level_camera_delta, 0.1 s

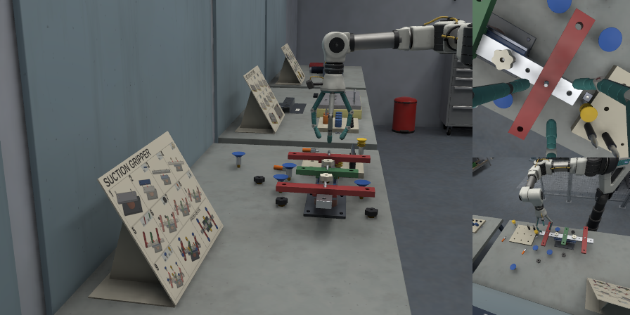R 300 428 1749, -2 100 -4, 20 4 98, 68, tips 0 -40 200, 35 20 200, -35 21 200. Base. Camera 603, 0 27 96, 100 0 0

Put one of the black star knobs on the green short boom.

R500499498500500500501t500499500i500500500m500500500 B498496500
